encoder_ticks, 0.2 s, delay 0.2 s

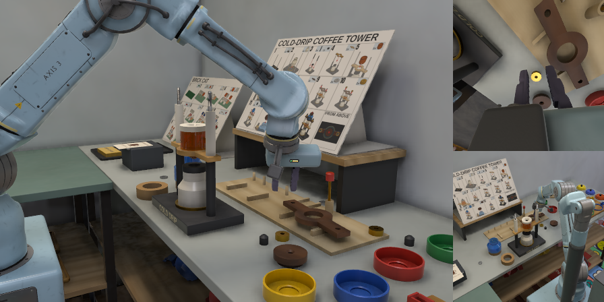R joints 30 39 9 88 -3 62 -109, 602 -190 900, 14 25 -96, 87 -50 -1, 26. Torso joints 441. Camera 115 -840 1146, 48 85 -21, 87 -49 0
2392,2492,2147,3045,2014,2753,811,26,441

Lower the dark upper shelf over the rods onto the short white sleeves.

2332,2563,2102,2948,1927,2779,840,26,441
